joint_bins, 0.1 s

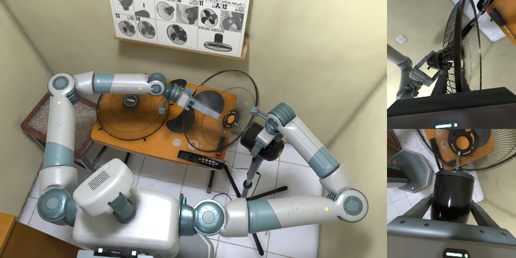R joints 100 85 -82 129 -77 98 -6, 405 -436 986, 6 8 -100, 78 -62 0, 108. L joints 93 15 -93 101 -56 28 15, 499 -243 1030, -19 -87 -45, 69 21 -69, 24. Torso joints 627. Base. Camera -163 -246 2259, 43 6 -90, 8 -100 -3

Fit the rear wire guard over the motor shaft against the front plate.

128 128 128 128 128 128 128 198 141 126 117 131 129 122 138 1 128 128 128 128
